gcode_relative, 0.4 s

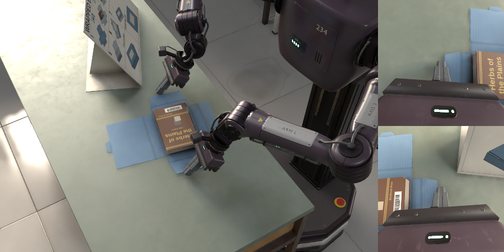R 437 -331 18, 57 -22 -79, -35 -94 1, 0. L 555 -16 18, 57 -21 -79, -35 -94 0, 0. Base. Camera 1006 610 1213, -36 -50 -79, -79 61 -2

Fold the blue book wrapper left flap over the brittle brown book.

T1 G91 G1 X1.3 Y3.7 Z19.0
T2 G91 G1 X-1.6 Y-3.2 Z18.9 A0.0 B0.0 C0.0 S0.4
